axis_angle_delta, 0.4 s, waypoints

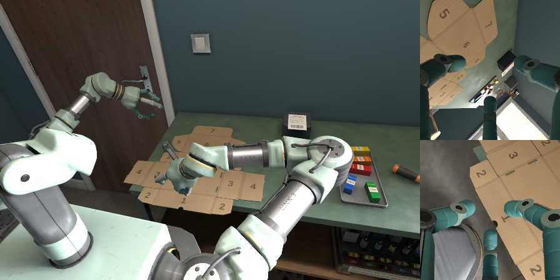R 383 14 983, 30 61 -73, 62 -71 -34, 40, tips 0 -28 147, 24 14 146, -24 14 146. L 722 220 1029, 47 -62 -63, 88 27 39, 64, tips 0 40 147, 35 -20 147, -34 -20 147. Base. Camera -129 -316 1580, 74 27 -61, 28 -96 -9

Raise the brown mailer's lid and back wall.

right position: -0.1 0.0 -9.8; rotation: 0.43 -0.90 0.08 0.1; gripper: 4.0; thumb: 0.0 -0.1 0.0; index: 0.0 0.0 0.0; middle: 0.0 0.0 0.0
left position: 0.0 0.0 -9.9; thumb: 0.0 0.0 0.0; index: 0.0 0.0 0.0; middle: 0.0 0.0 0.0
base: 0.0 0.0 0.0
